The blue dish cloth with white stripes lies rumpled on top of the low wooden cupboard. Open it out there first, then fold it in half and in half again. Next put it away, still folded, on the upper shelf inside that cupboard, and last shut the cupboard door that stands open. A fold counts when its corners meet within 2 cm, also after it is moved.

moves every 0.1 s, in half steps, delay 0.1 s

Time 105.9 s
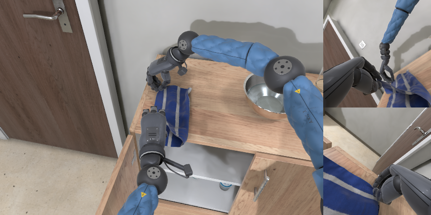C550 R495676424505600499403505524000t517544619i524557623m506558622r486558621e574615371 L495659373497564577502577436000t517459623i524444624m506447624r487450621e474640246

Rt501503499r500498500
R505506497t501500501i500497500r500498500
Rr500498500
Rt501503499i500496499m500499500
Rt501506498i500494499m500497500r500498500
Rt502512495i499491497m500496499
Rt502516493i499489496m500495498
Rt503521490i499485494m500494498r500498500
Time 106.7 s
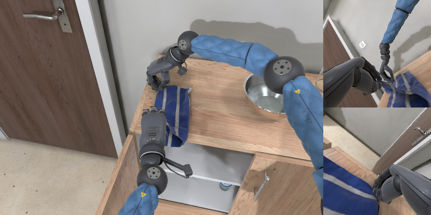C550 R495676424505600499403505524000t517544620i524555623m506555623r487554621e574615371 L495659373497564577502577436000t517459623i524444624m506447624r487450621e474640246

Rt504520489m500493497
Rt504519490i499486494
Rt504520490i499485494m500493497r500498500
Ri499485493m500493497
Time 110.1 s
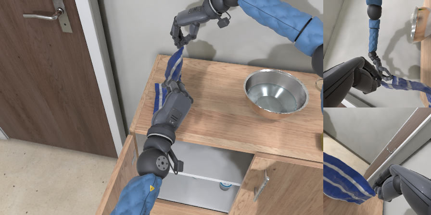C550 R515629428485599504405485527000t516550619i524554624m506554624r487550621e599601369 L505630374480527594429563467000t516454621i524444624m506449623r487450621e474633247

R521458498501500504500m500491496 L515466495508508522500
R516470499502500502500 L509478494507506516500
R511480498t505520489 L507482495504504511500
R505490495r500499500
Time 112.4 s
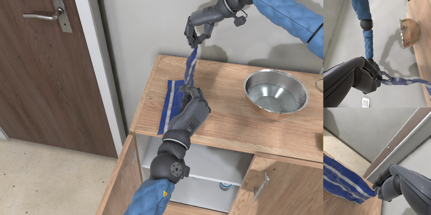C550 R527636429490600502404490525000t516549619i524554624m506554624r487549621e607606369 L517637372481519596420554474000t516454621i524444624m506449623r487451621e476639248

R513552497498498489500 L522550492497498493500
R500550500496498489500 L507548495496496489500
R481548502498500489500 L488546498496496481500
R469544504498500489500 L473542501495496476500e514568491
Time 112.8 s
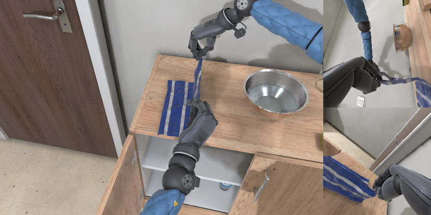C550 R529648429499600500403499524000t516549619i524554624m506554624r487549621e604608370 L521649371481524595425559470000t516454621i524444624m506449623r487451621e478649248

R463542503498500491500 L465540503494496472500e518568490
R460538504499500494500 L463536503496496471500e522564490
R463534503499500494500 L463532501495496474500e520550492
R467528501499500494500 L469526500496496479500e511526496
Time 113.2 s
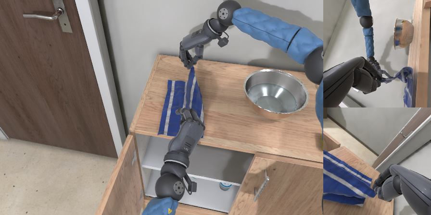C550 R522657431505600499403505524000t516549619i524554624m506554624r487549621e595608371 L514658372484530594438571466000t516454621i524444624m506449623r487451621e481659246

R478520499 L480516498497498483500e502506500
R488512500500500498500 L489508496498500489500e498494502
L497498495e498490502
R499496496 L501496494
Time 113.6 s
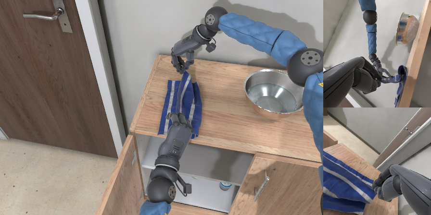C550 R516662432508600498403508524000t516549619i524554624m506554624r487549621e587610372 L508664373487535593448577464000t516454621i524444624m506449623r487451621e482662245

hold
hold
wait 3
R505494495
L504494493
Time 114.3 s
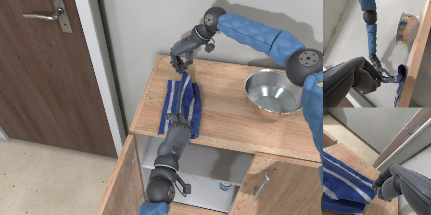C550 R516662432508600498403508523000t516549619i524554624m506554624r487549621e587610372 L508664373487535593448577464000t516454621i524444624m506449623r487451621e482662245

R503496496
L503496495
hold
R499498496 L503496495500498498500
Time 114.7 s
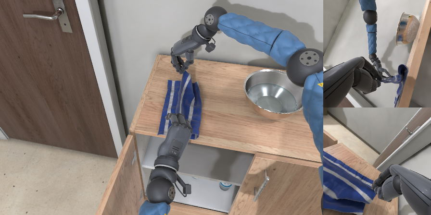C550 R516662432508600498403508524000t516549619i524554624m506554624r487549621e587610372 L508664373487535593448577464000t516454621i524444624m506449623r487451621e482662245

R495500495 L499498494499498496500e498496502
R489504496 L493502494498498491500e494490501
R480508498 L485504495499496487500e494492501
R474514499502500502500 L478508496495496483500e496494499
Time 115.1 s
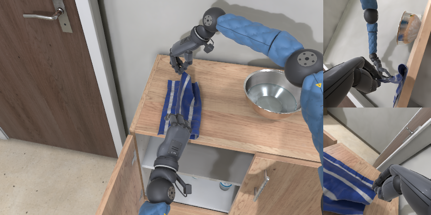C550 R514664432508600498403508524000t516549619i524554624m506554624r487549621e584611372 L507665373487536592452579462000t516454621i524444624m506449623r487451621e481661245

R470518498 L475510495494494478500e496492499
R470518496 L476512495494494478500e496494499
R470520496502502502500 L478514496496494479500e500502500
R476520497501502504500 L480514496496496481500
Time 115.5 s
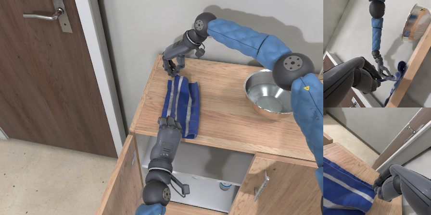C550 R507668432507600498403507524000t516549619i524554624m506553624r487549621e577614371 L501668373489542590467584457000t516454621i524444624m506449623r487451621e480661244

R482516498501500504500 L485512495496496481500
R486514497 L487510493497496483500
R489512496502500502500 L491510492499498487500
R493508496501500504500 L493506493500498492500
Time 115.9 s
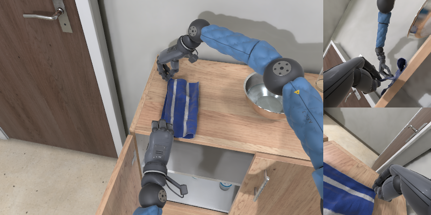C550 R503673433505600499403505524000t516549619i524554624m506553624r487549621e574617371 L498672373493545589479586454000t516454621i524444624m506449623r487451621e480663244

R497506495 L497502495499498494500
L499498496
L501496494
hold
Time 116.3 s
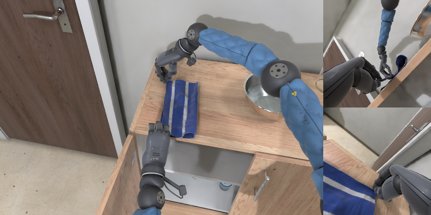C550 R501675433503600499403503524000t516549619i524554624m506553624r487549621e573618371 L496674373494546588483587453000t516454621i524444624m506449623r487451621e481664243

hold
R503496496
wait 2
R501496494t505517491i499485493m500493496r500502500 L503494495t505478488i499516493m500505497r500499500
Rt503503498i500495497m500500498r499507500 Lt503492496i499507497m500499499r499494500
R501496496t501487503i501506500m500508500r499510500 L503492495t501508501i500497500m500492501r499493500
R501496496502500500500t501481504i501510500m500510500r499514501 Lt501514503i501493501m500491501r499488500
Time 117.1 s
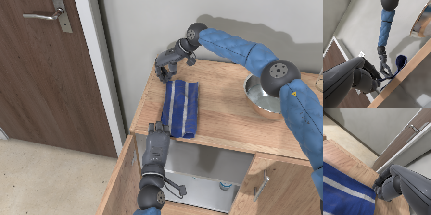C550 R501675433503600499403503524000t516549619i524554624m506554624r487551621e573619371 L496674373494546588483587453000t516454621i524444624m506448623r487449621e481664243

R499496494t501481504i501509501m500509501r499508500 L501492496500502498500t502516503i501492501m500491501
R499494494502500502500t500489502r499506500 L503492496t501512502
R499492496 L503492495t500504500i500499500
R501490496t500497500i500502500m500502500r500503500 L502492490
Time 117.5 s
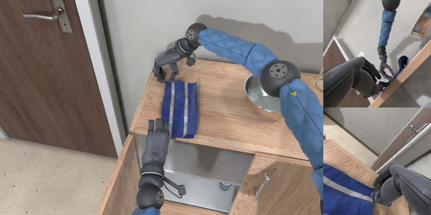C550 R501675433502600500403502524018t517530623i525564625m506564624r486563621e573618371 L496673373495546589484587454016t517470624i525437625m506438624r486438621e481664244

R501484496500500502500t500496500i500504500m500504500r500505500 L499496484
R501478496 L499498477498500498500t500499500
R501470494502506502500 L496500471499500496500
R502466490502512502500t500497500i500502500m500502500r500502500 L493498466499502494500
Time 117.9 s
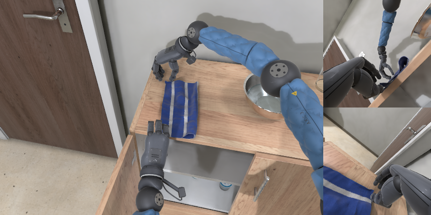C550 R501672433501600500403501524024t517527623i525567625m506567624r486567621e573618371 L496673370496547588484587453015t517469624i525438625m506437624r486437621e479665241

R507464485502522502500t500492500i501507500m500507500r499507500 L487494463495504493500
R508466479502532500500t500491500i501509500m500509500r499508500 L483488462494506491500
R510466471502542500500e529438488 L480482459494506491500
R509470467502550502500 L476478460492508490500
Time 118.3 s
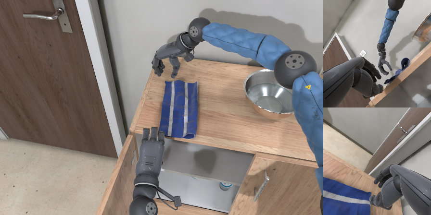C550 R502665431500600501410500543039t517519623i526575625m506575624r485575621e583605370 L492673362502550587489586451015t517469624i525438625m506437624r486437621e470663233

R510472463500556502500 L475476462490508490500
R512478462500556502500r500501500 L475478464490508490500
R512482462500556500500 L476478467489510494500
R514490460500558500500e468444459 L476476468490510498500
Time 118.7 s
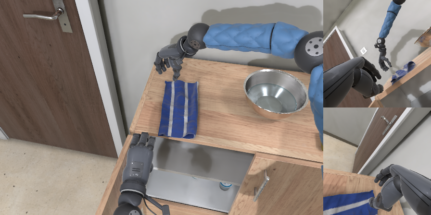C550 R503660424499600502430498572043t517517623i526577625m506577624r485577621e584592364 L487670356509555583492583446015t517469624i525438625m506437624r486437621e464658228

R515496456500558500500e475466472 L477478471492510500500
R515502456500558502500e481484484 L479478475492510500500
R514502454500558502500e481494492 L479476475491508502500
R514502454500556500500e482506500 L479478475489508502500
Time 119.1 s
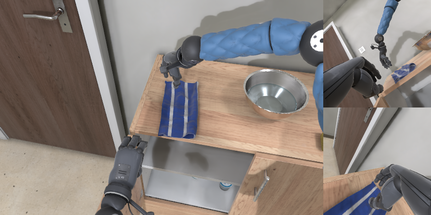C550 R507660414500600502472498596044t516517623i526577625m506577624r485577621e579581356 L482665349517561577487579440015t517469624i525438625m506437624r486437621e458651221

R512500460500550500500e482514507 L482480476491508502500
R511502466498542500500e483518511 L484484480494508501500
R507500475498530500500e484516509 L491486486496506501500
R506498483500518500500e487512505 L494490491
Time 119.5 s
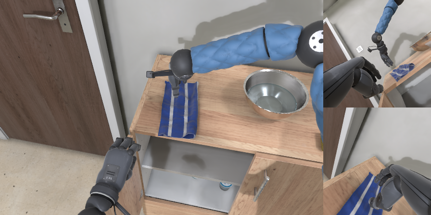C550 R509661407500600502507498600044t516517623i526577625m506577624r485577621e578583357 L478662345520566572483575436015t517469624i525438625m506437624r486437621e456648219

R504500491500508500500e489510504 L497494493
hold
R501496496
R501494496500500500500
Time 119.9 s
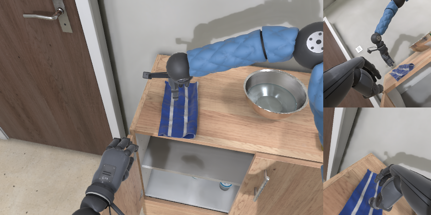C550 R509661405501600502513498599044t516517623i526577625m506577624r485577621e577584358 L477662344520567572482575436015t517469624i525438625m506437624r486437621e455648218

hold
R500496498
R500498498 L502498498
R498498500 L502498500
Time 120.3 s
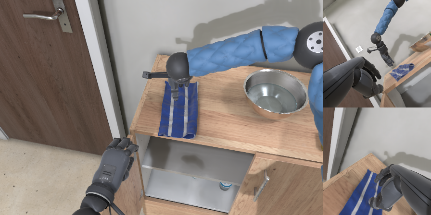C550 R509661405501600502513498599044t516517623i526577625m506577624r485577621e577584358 L477662344520567572482575436015t517469624i525438625m506437624r486437621e455648218

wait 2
L501496496
hold
R503502496
R503510495e496514509
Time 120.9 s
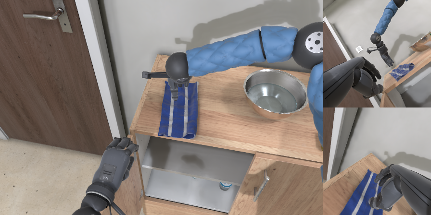C550 R509662405501600502513498599044t516517623i526577625m506577624r485577621e577584358 L477662344520567572482575436015t517469624i525438625m506437624r486437621e455648219

R504522493e500526518
R504532491e500530520
R506538491e499536522
R506540491500498500500e501538523
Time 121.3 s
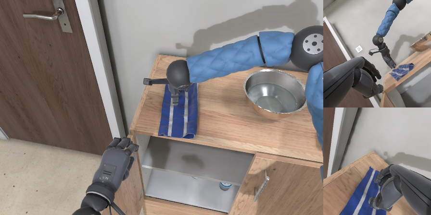C550 R510669404501600502513498599044t516517623i526577625m506577624r485577621e578590362 L477662344520567572482575436015t517469624i525438625m506437624r486437621e456648219

R503534495e498536520
R501524496e495530515
R501516496
R501508496
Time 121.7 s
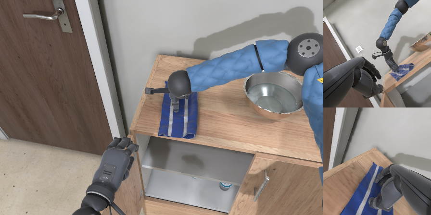C550 R510675404501600502512498599044t516517623i526577625m506577624r485577621e579595365 L477662344520567572482575436015t517469624i525438625m506437624r486437621e456648218

R500502498
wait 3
R503500496
R503502496502500500500t501499501
hold
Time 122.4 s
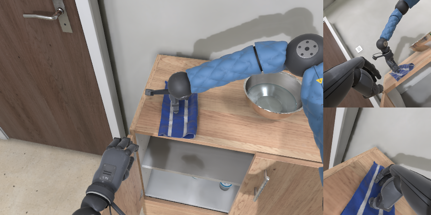C550 R510676404500600501512499599043t516517623i526577625m506577624r485577621e579596365 L477662344520567572482575436015t517469624i525438625m506437624r486437621e456648219

R502504498t501502500i500498500m500498500r500498500
Rt501507499i500496500r501494500
Rt501515497i499492499m500496499
Rt502520496i499490498m500495499r500495500
